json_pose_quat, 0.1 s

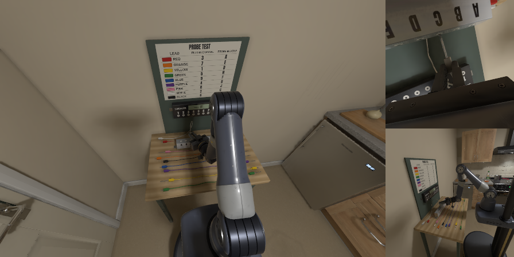R 584 72 986, 91 38 -19, -38 92 0, 12. Base. Head -8 45. Camera 22 142 1609, 70 -10 -71, -14 -99 0
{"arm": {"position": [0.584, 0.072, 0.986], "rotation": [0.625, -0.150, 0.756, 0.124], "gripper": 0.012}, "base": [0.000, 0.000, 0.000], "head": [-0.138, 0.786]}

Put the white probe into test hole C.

{"arm": {"position": [0.584, 0.072, 0.978], "rotation": [0.626, -0.150, 0.755, 0.125], "gripper": 0.000}, "head": [-0.137, 0.787]}
